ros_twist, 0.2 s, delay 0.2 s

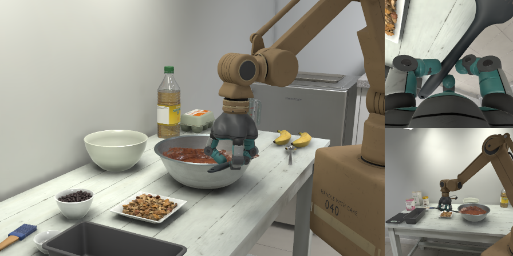R 573 117 151, 4 5 -100, -75 67 0, 26, tips 0 -24 109, 20 12 109, -19 11 108. Camera 1008 1112 509, -31 -92 -25, -95 32 2

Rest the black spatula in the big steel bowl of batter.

twist: {linear: {x: 0.032, y: -0.218, z: 0.046}, angular: {x: 0.18, y: -0.16, z: 0.00}}
gripper: {position: 0.010}
thumb: {thumb_x: 0.000, thumb_y: 0.000, thumb_z: 0.000}
index: {index_x: 0.000, index_y: 0.000, index_z: 0.000}
middle: {middle_x: 0.000, middle_y: 0.000, middle_z: 0.000}
